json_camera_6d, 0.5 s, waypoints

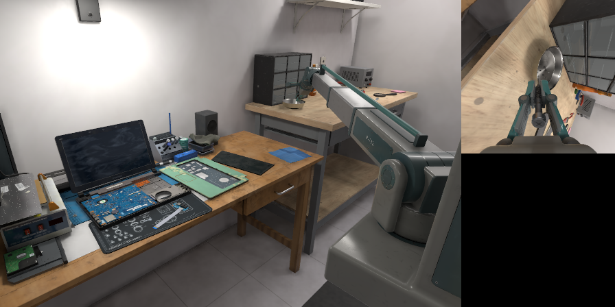R 385 -316 1671, -9 34 94, -2 -94 34, 10. Base. Camera 576, 1 -92 -38
{"arm": {"position": [0.385, -0.316, 1.671], "rotation": [-0.995, -0.014, -0.096, -0.019, -0.941, 0.337], "gripper": 0.010}, "base": [0.000, 0.000, 0.000]}

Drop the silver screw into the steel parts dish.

{"arm": {"position": [0.385, -0.324, 1.656], "rotation": [-0.995, -0.014, -0.095, -0.019, -0.941, 0.337], "gripper": 0.000}, "base": [0.000, 0.000, 0.000]}
